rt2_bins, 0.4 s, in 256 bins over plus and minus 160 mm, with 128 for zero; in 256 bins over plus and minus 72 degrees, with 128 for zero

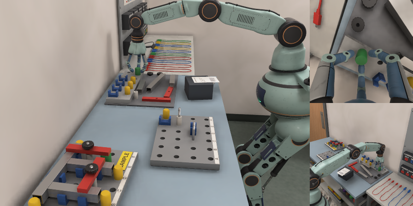R 689 -51 908, 3 -7 -100, 1 100 -7, 40, tips 0 -28 146, 24 14 147, -24 14 146. Base. Camera 433 1397 1370, 10 -91 -41, -99 -11 0

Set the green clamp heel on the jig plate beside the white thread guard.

0 128 128 128 128 128 128 205 128 134 128 123 125 128 132 125 128 128 128 128
